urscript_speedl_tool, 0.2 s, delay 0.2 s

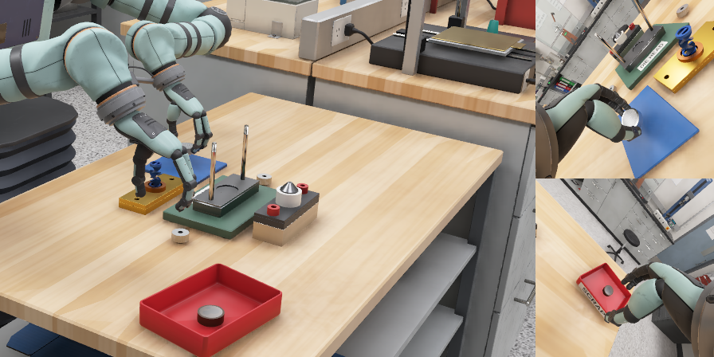R -103 463 1056, 4 100 1, 89 -3 -45, 54, tips 12 6 105, 18 73 106, 3 72 105. L -109 570 1542, 0 100 0, -89 0 46, 30, tips 13 -16 104, 18 -59 105, 3 -58 105. Base. Camera 619, 3 38 93, 100 -8 0

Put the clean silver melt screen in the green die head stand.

speedl(in_tool([0.136, -0.164, 0.052, 0.00, 0.31, 0.01]), a=5) # right
rq_move(82) # right
set_thumb([0.000, 0.000, 0.000]) # right
set_index([0.000, 0.000, 0.000]) # right
set_middle([0.000, 0.000, 0.000]) # right
speedl(in_tool([0.034, -0.045, -0.210, 0.00, 0.00, 0.00]), a=5) # left
rq_move(208) # left
set_thumb([0.000, 0.000, 0.000]) # left
set_index([0.000, 0.000, 0.000]) # left
set_middle([0.000, 0.000, 0.000]) # left
set_base([0.000, 0.000, 0.00])
